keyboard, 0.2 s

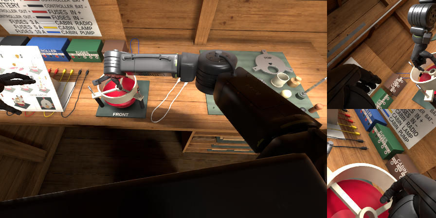R -203 490 415, 1 100 -1, -47 1 88, 31, tips 12 9 105, 12 70 105, 5 36 62, -8 34 55, -18 32 50. L -410 345 241, 16 91 39, -33 42 -84, 81, tips 13 10 103, 18 -89 104, 3 -90 105, -11 -90 102, -24 -88 86. Base. Camera 1446, 0 87 50, 100 0 0

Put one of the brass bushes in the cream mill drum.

R> r11
